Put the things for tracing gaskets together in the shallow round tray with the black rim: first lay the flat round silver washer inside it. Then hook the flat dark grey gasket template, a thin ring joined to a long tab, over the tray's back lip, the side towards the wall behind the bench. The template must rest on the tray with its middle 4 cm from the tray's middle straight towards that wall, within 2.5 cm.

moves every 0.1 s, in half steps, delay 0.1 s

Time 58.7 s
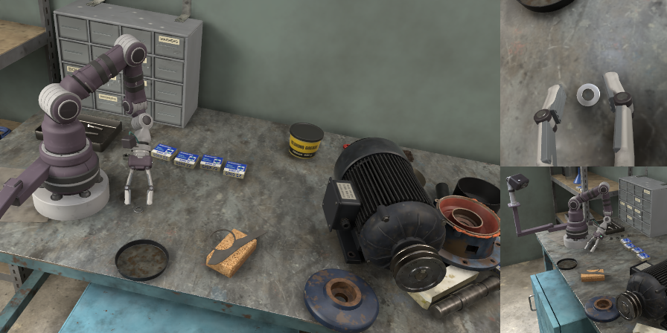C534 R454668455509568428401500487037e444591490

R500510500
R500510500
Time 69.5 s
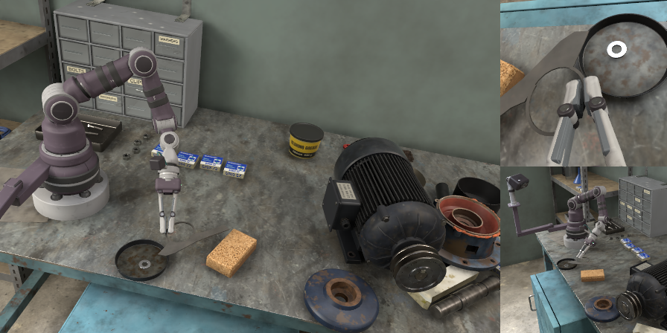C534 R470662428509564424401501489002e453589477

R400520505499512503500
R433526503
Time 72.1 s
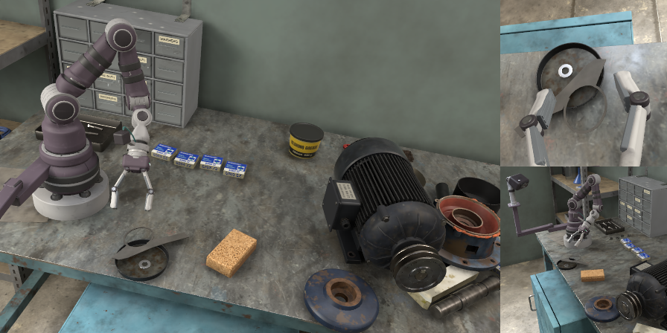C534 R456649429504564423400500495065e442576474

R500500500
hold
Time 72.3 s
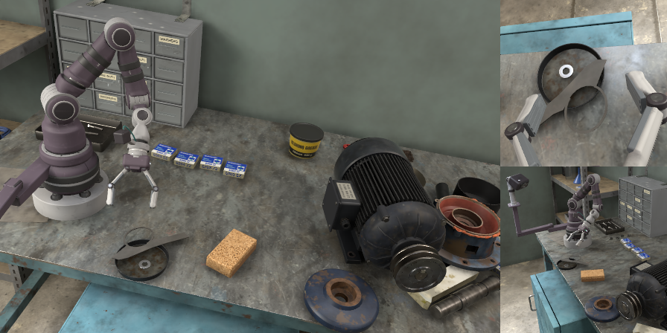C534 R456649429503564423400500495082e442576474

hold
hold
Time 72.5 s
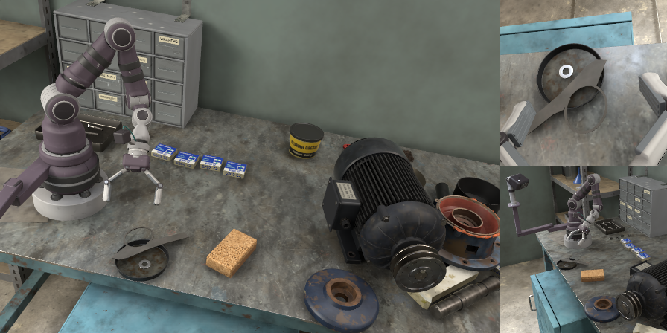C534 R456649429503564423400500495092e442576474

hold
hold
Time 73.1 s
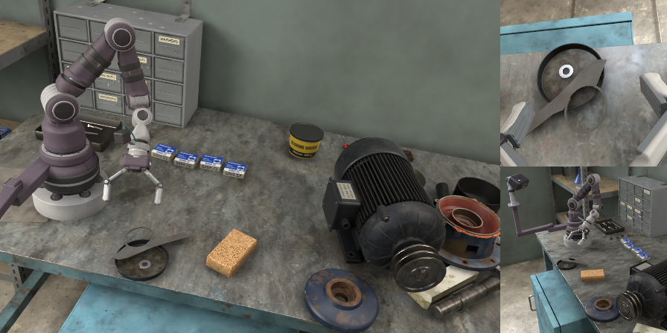C534 R456649429504564423400500495092e442576474

hold
hold
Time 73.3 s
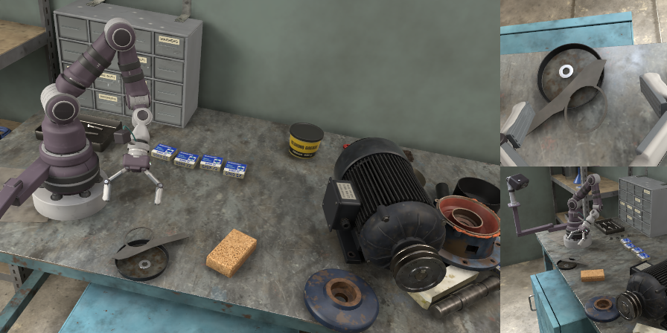C534 R456649429504564423400500495092e442576474

done
